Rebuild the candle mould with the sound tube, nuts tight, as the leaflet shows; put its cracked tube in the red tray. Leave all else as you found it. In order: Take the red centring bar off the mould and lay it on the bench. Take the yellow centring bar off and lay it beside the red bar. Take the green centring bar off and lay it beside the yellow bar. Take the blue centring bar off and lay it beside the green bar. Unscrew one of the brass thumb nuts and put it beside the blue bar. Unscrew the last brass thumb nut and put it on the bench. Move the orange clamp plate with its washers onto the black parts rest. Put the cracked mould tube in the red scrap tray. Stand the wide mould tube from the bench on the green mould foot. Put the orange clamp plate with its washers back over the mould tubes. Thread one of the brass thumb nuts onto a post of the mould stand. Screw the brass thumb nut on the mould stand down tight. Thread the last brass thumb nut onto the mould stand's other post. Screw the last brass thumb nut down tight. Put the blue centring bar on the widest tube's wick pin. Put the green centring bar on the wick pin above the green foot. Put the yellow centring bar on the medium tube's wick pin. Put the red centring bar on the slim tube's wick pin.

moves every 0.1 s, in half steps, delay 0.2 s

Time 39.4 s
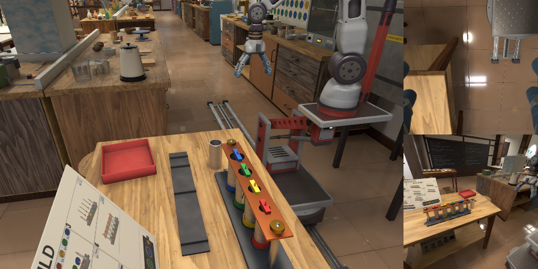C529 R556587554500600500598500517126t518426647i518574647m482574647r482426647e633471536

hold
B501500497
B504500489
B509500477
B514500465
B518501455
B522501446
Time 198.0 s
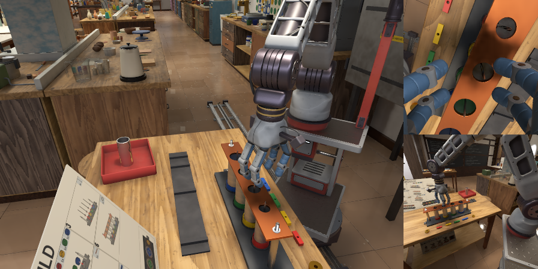C529 R536599379500600499423500436044t518471647i518530646m482530647r482469647e577488452

R553518434501392498500t500508498i500488497m500488497r500512497
R549526436498392499500t500502500i500498500m500498500r500502500
R547534440498392499500t500501500i500498500m500498500r500502500
R544544445500392500500t500507498i500490497m500490497r500510497
R540554447500392500500t500501500i500499500m500499500r500501500
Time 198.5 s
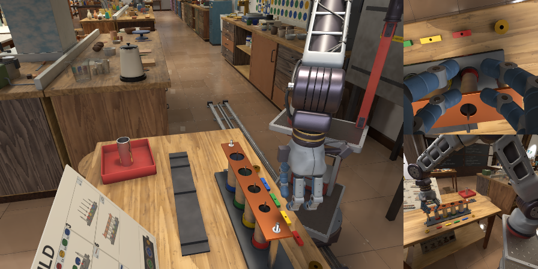C529 R549603361501600500512500401022t518480646i518519645m482519645r482481645e581495440

R535564456498394499500t500506499i500492498m500492498r500508498
R528574463498394499500t500496502i500506503m500507503r500494503
R521582473498398499500i500506502m500506502
R513584482498408499500
R508568491497430501500
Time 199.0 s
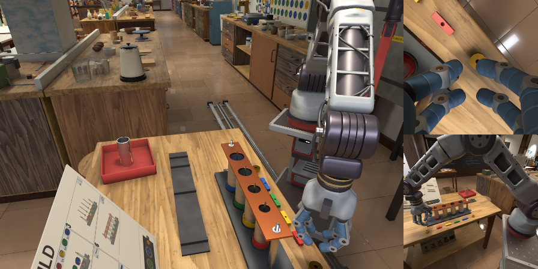C529 R559620349500600501590500456017t518483646i518515645m482516645r482484645e584507427

R503546495497454501500t500499500r500499500
R500522500500476500500
R500508500
hold
R500500500
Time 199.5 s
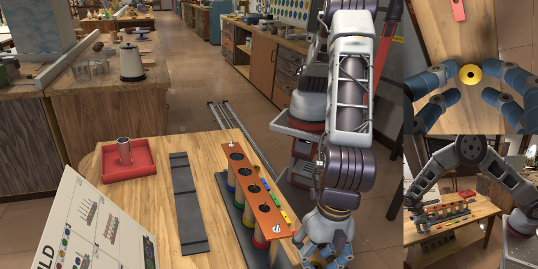C529 R560634347500600501600500502024t518480647i518520646m482520646r482480647e583515420

Rt500502500i500499500m500499500r500502500
R500508500t500505500i500496500m500495500r500505500
R500516500r500505500
R500518500t500505500i500496500m500495500r500505500
R500516500t500505500i500495500m500495500r500505500
R500514500t500505500m500495500r500505500
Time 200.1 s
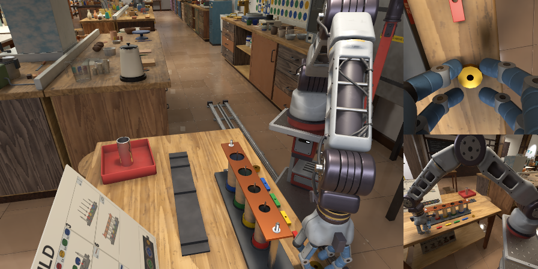C529 R560636347500600501600500502015t518485646i518516646m482515646r482485647e583516419

R500510500t500505500i500495500m500495500r500506500
R500506500t500505500i500495500m500495500r500506500
R500506500t500505500i500495500m500495500r500506500
Rt500505500i500495500m500494500r500506499
Ri500495500
